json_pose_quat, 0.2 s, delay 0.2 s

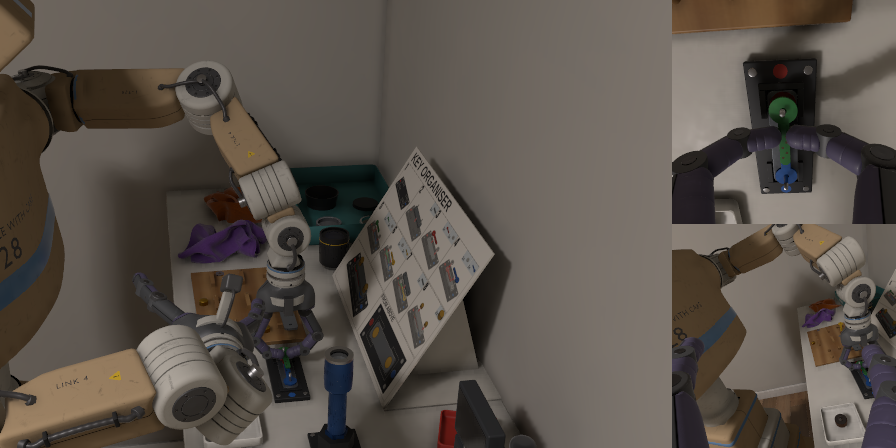R 384 -162 1131, -29 95 -7, 91 26 -33, 126, tips 0 -74 146, 0 74 147. L 456 135 842, 0 0 -100, 97 24 0, 3, tips 0 10 130, 0 -10 131. Base. Camera 587 -1134 1716, -4 90 -44, 100 6 3
{"right": {"position": [0.384, -0.162, 1.131], "rotation": [0.609, -0.526, -0.508, -0.307], "gripper": 0.126, "thumb": [0.000, -0.074, 0.146], "index": [0.000, 0.074, 0.147]}, "left": {"position": [0.456, 0.135, 0.842], "rotation": [0.000, -0.615, -0.789, -0.001], "gripper": 0.003, "thumb": [0.000, 0.010, 0.130], "index": [0.000, -0.010, 0.131]}, "base": [0.000, 0.000, 0.000]}

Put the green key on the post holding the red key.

{"right": {"rotation": [0.608, -0.526, -0.508, -0.308]}, "left": {"position": [0.455, 0.135, 0.836], "gripper": 0.000, "thumb": [0.000, 0.008, 0.129], "index": [0.000, -0.006, 0.129]}}
